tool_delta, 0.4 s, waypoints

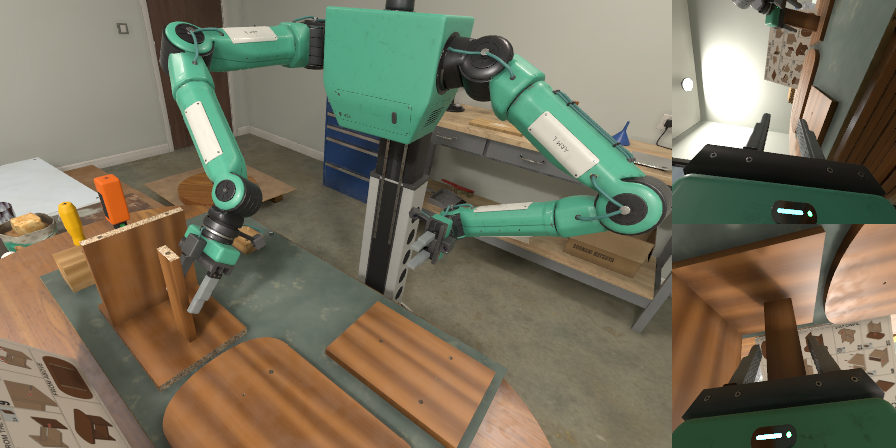R -251 469 479, -42 77 -48, 74 0 -67, 68. L 210 468 638, -66 0 -75, -1 100 1, 40. Base. Camera 772, 3 53 85, 100 -6 0

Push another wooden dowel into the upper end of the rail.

R494461367500516500500 L500500499 B500500500
